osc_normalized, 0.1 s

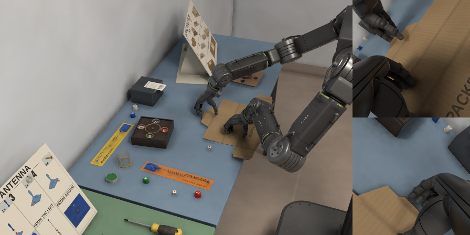R 590 -25 805, -24 -3 -97, 96 11 -24, 60, tips 13 3 105, 17 75 105, 3 76 105, -11 76 102, -24 78 91. L 437 47 793, 1 -1 -100, -94 33 -1, 47, tips 11 -9 104, 17 -68 105, 4 -68 104, -10 -70 102, -23 -72 92. Base. Camera 101 1429 1920, 32 -74 -60, -92 -38 -3

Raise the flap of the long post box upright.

[-0.033, 0.002, -0.005, 0.000, 0.000, 0.000, -0.49, 0.000, 0.000, 0.000, 0.000, 0.000, 0.000, 0.000, 0.000, 0.000, 0.000, 0.000, 0.000, 0.000, 0.000, 0.000, 0.000, 0.000, 0.000, 0.000, 0.000, 0.000, -0.16, 0.000, 0.000, 0.000, 0.000, 0.000, 0.000, 0.000, 0.000, 0.000, 0.000, 0.000, 0.000, 0.000, 0.000, 0.000, 0.000, 0.000, 0.000]
